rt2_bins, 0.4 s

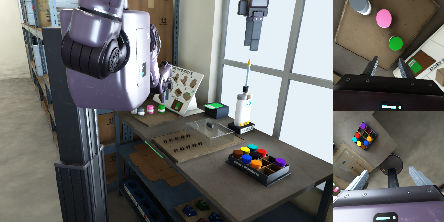R 443 28 541, 0 0 -100, 0 -100 0, 110. L 73 780 113, 0 -1 -100, 25 97 -1, 56. Base. Camera 325 -746 608, -15 93 -35, 99 16 1

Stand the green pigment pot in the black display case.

0 128 128 128 128 128 128 0 106 150 112 128 128 137 126 128 128 128
